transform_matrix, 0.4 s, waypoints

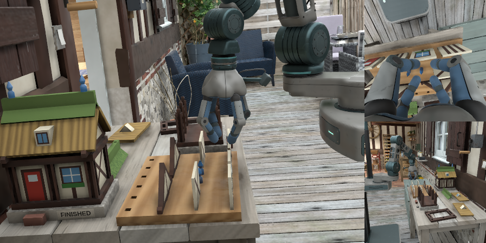R 435 110 157, 7 1 -100, 84 53 6, 38, tips 0 -28 157, 29 0 158, 0 28 157, -28 0 157. Base. Camera 459 1105 460, 7 -96 -25, -99 -5 -10
matrix: -0.531 0.845 0.066 0.435 0.847 0.532 0.009 0.110 -0.028 0.060 -0.998 0.157; gripper: 0.038; thumb: 0.000 -0.028 0.157; index: 0.029 0.000 0.158; middle: 0.000 0.028 0.157; ring: -0.028 0.000 0.157
base: 0.000 0.000 0.000

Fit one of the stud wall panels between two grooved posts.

matrix: -0.663 0.748 0.007 0.433 0.748 0.663 -0.005 0.200 -0.008 0.002 -1.000 0.131; gripper: 0.037; index: 0.029 0.000 0.157
